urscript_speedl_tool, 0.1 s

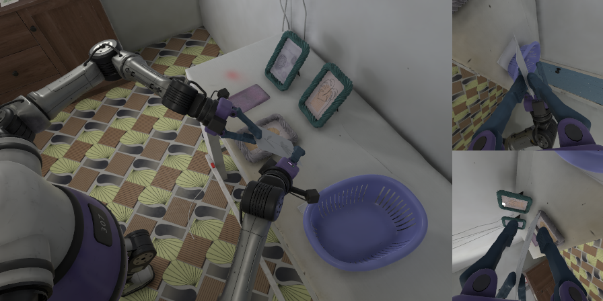R 92 677 437, 40 50 77, -55 80 -23, 36. L 3 633 484, 83 50 -25, 55 -80 23, 1. Camera 865, -9 81 57, 99 11 0

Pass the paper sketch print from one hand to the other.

speedl(in_tool([0.000, 0.004, -0.016, 0.00, 0.00, 0.00]), a=5) # right
rq_move(163) # right
speedl(in_tool([0.000, 0.000, 0.000, 0.00, 0.00, 0.00]), a=5) # left
rq_move(255) # left
